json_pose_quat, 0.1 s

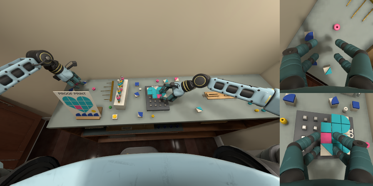R 444 -167 63, 16 64 -75, 98 -1 20, 25, tips 19 -20 131, 19 21 131, -19 21 131, -19 -21 131. L 545 374 90, 15 -19 -97, -79 -61 0, 36, tips 19 26 131, 19 -26 131, -19 -26 131, -19 26 131. Base. Head -3 56. Camera 125 -3 572, 55 -3 -83, -5 -100 0
{"right": {"position": [0.444, -0.167, 0.063], "rotation": [0.172, -0.639, -0.683, -0.309], "gripper": 0.025, "thumb": [0.019, -0.020, 0.131], "index": [0.019, 0.021, 0.131], "middle": [-0.019, 0.021, 0.131], "ring": [-0.019, -0.021, 0.131]}, "left": {"position": [0.545, 0.374, 0.090], "rotation": [0.053, 0.891, -0.436, 0.113], "gripper": 0.036, "thumb": [0.019, 0.026, 0.131], "index": [0.019, -0.026, 0.131], "middle": [-0.019, -0.026, 0.131], "ring": [-0.019, 0.026, 0.131]}, "base": [0.000, 0.000, 0.000], "head": [-0.050, 0.980]}

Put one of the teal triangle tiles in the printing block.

{"right": {"position": [0.444, -0.167, 0.062], "gripper": 0.032, "thumb": [0.019, -0.026, 0.131], "index": [0.019, 0.026, 0.131], "middle": [-0.019, 0.023, 0.131], "ring": [-0.019, -0.022, 0.130]}, "left": {"position": [0.544, 0.374, 0.090], "middle": [-0.019, -0.025, 0.131], "ring": [-0.019, 0.025, 0.130]}}
